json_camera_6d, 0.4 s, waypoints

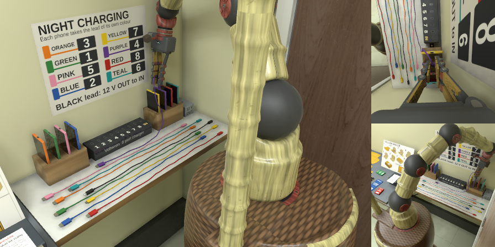R -109 -175 1276, -16 91 39, -71 -38 59, 11. Base. Camera 695, 0 -86 -51
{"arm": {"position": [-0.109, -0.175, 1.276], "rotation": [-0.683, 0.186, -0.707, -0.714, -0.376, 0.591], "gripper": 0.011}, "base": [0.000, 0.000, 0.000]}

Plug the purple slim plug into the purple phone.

{"arm": {"position": [-0.109, -0.167, 1.280], "rotation": [-0.683, 0.186, -0.707, -0.714, -0.376, 0.591], "gripper": 0.006}, "base": [0.000, 0.000, 0.000]}
